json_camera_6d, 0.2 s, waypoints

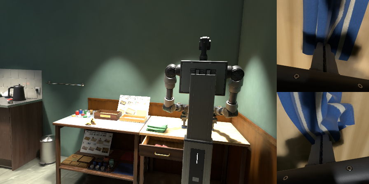R 805 390 2089, 5 96 28, 2 -28 96, 2. L 513 374 2144, 2 96 29, -34 28 -90, 3. Base. Camera 1423, 3 -99 -12
{"right": {"position": [0.805, 0.390, 2.089], "rotation": [-0.999, 0.044, 0.031, 0.017, -0.285, 0.958], "gripper": 0.002}, "left": {"position": [0.513, 0.374, 2.144], "rotation": [0.940, 0.081, -0.332, -0.341, 0.275, -0.899], "gripper": 0.003}, "base": [0.000, 0.000, 0.000]}

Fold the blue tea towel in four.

{"right": {"position": [0.806, 0.390, 2.088], "rotation": [-0.999, 0.041, 0.029, 0.016, -0.288, 0.958], "gripper": 0.003}, "left": {"position": [0.512, 0.373, 2.144], "rotation": [0.940, 0.082, -0.331, -0.341, 0.276, -0.899], "gripper": 0.003}, "base": [0.000, 0.000, 0.000]}
